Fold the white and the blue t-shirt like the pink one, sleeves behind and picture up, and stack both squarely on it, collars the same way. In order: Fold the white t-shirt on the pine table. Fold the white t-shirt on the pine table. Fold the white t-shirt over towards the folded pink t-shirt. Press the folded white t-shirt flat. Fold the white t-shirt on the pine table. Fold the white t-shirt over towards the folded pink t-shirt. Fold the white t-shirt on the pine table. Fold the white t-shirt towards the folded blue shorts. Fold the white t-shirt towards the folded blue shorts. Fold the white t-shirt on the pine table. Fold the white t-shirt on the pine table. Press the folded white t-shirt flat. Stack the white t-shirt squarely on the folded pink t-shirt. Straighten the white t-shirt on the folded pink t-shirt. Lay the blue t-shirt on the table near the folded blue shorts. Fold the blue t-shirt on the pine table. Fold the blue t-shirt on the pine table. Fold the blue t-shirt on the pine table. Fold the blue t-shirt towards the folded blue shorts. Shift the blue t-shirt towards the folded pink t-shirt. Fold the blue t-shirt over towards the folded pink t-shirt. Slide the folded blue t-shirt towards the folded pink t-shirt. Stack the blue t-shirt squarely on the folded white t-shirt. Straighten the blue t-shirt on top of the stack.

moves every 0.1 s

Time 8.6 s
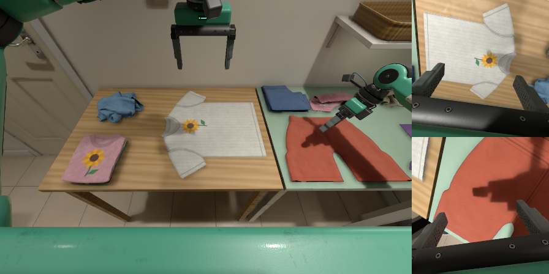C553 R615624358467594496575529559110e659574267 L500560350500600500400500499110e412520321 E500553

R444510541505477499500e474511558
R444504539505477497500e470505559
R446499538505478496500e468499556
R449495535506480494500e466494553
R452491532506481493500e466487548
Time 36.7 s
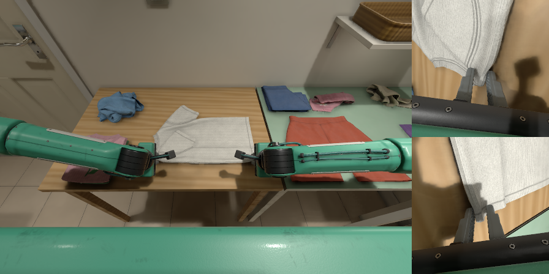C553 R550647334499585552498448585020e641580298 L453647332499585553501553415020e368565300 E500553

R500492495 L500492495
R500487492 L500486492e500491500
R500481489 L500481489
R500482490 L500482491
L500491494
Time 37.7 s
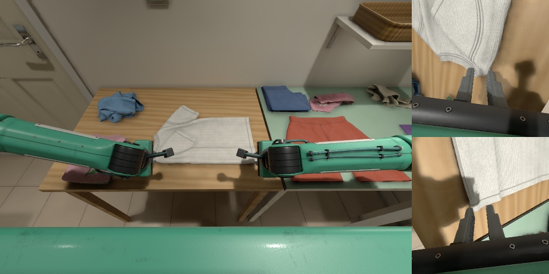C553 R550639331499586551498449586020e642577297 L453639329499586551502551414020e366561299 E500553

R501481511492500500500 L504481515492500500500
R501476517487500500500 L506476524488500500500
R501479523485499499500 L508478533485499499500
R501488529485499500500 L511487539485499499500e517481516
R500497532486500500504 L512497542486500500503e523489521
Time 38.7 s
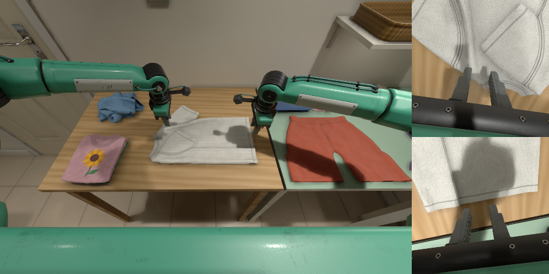C553 R550631361500600508497492600029e632566310 L463630369500600508503508400028e386549316 E500553

R500504534493500500500 L512502544493500500500
R500503534495500500500 L512502545495500500500
R500505533497500500500 L511504545497500500500
R500507532498500500500 L510506544
R500511530 L509511544500500500500
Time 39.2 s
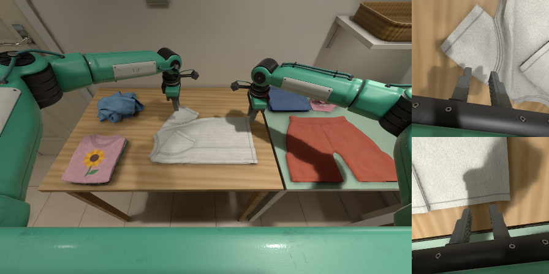C553 R549634379500600499497501600029e622568317 L469633393500600500503500400028e405555326 E500553

R500516528 L508518542
R500518523 L506521535
R499515517e485506508 L504518526
R499509510e489503506 L502511516
L500504506
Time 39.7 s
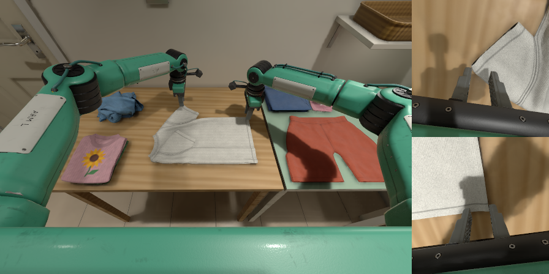C553 R549642388500600500497500600029e614571321 L472642407500600499503499400028e423564330 E500553

hold
hold
hold
R500502499 L499502498
R500504498 L500504497
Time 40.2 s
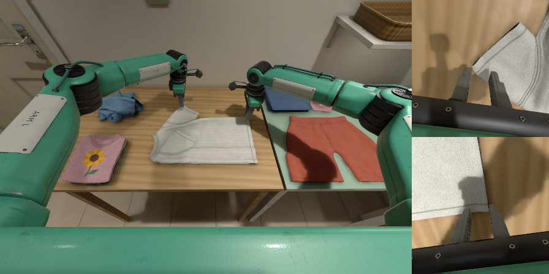C553 R549643388500600500497500600029e614572322 L472643407500600500503500400028e423564330 E500553

R499507497 L500507495
R498509497 L499509494
R498510497 L499510494
R499510497 L499510494
R499508497 L500508495
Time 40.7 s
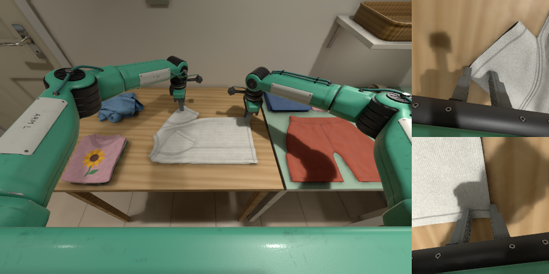C553 R549648387500600500497500600029e614574321 L472648405500600500503500400028e421567330 E500553

R499505498 L500506496
R499502498 L500502497
hold
R500499499
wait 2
R499500499 L499500499
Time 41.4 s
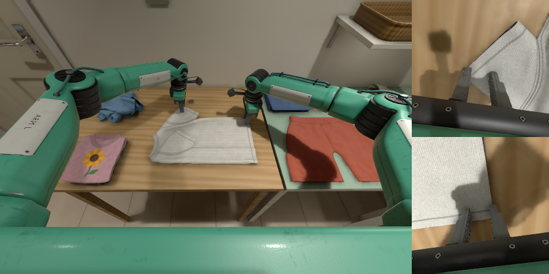C553 R549649387500600500497500600029e613575321 L472649404500600500503500400028e421567330 E500553

R500502499 L499502499
R500502499 L500503499
R500502499 L500503499
R500503499 L500503499
L500503499
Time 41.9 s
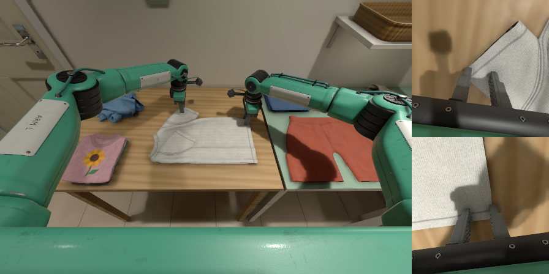C553 R549650387500600500497500600028e613576322 L472650405500600500503500400028e422568330 E500553

hold
hold
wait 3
R500502499500500500496 L500503498500500500496
hold
hold
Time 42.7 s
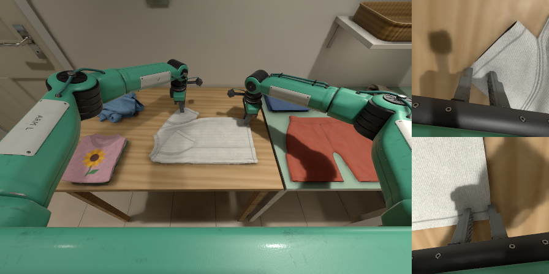C553 R549650387500600500497500600025e613576322 L472650405500600500503500400024e422568330 E500553

R500502499500500500497 L500503499500500500497
hold
hold
R500502499500500500496 L500503499500500500497
L500503499500500500497
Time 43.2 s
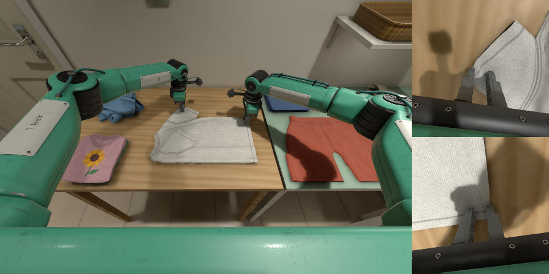C553 R549650387500600500497500600019e613576322 L472650405500600500503500400019e422568330 E500553

R500503499 L499503498500500500497
hold
R500502499
hold
R500502499500500500493 L500503499500500501496
hold
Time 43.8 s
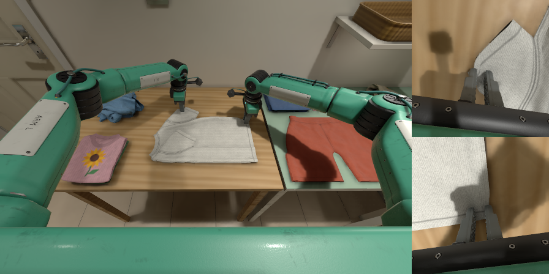C553 R549650387500600500497500600012e613576322 L472650405500600500503500400012e422568330 E500553

hold
hold
R500503499
hold
R500502499
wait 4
R500503499
hold
R500502499
hold
hold
hold
R500503499
hold
R500502499
hold
hold
hold
R500503499
hold
R500502499
hold
hold
hold
R500503499
hold
R500502499
hold
hold
hold
R500503499
hold
R500502499
hold
hold
R500503499
hold
R500502499
hold
hold
hold
R500503499
hold
R500502499
hold
R500502499500500500494 L500503498500501500494
R500503499500500500494 L500503498500501500494
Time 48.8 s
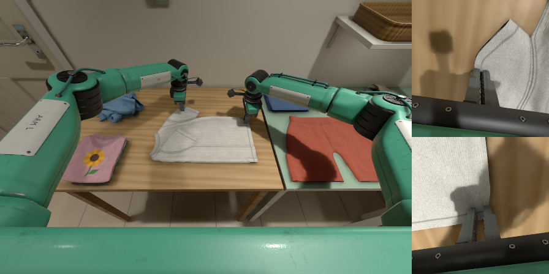C553 R549650387500600500497500600004e613576322 L472650405500600500503500400003e422568330 E500553

R500503499500500500494 L499503499500500500495
R500502499
hold
hold
hold
hold
R500503499
hold
hold
R500502499
hold
hold
hold
hold
R500503499
hold
R500502499
hold
hold
hold
hold
R500503499
hold
R500502499
hold
hold
hold
hold
R500503499
hold
R500502499
hold
hold
hold
hold
R500503499
hold
R500502499
hold
hold
hold
hold
R500503499
hold
R500502499
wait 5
L499500498
L500496498500500500510
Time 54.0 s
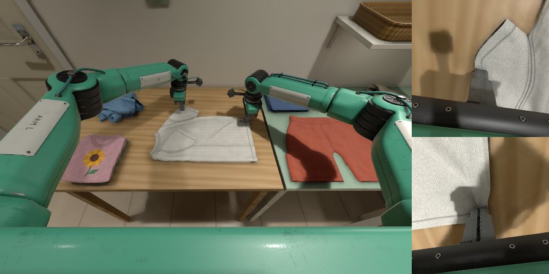C553 R549650387500600500497500600003e613576322 L472650405500600500503500400000e421568330 E500553

L500492497
L501488497500500500524
L501488496
L502491496500500500510
L501495497
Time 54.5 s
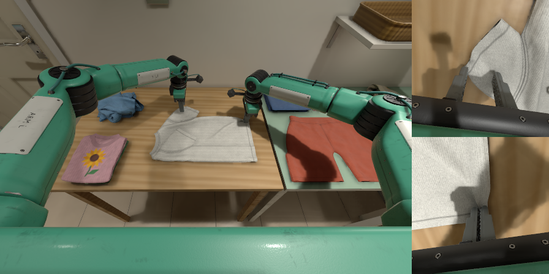C553 R549650387500600500497500600002e613576321 L472645403500600500503500400040e420565330 E500553

L501497498
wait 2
L500499499
hold
L500500498
L501504496
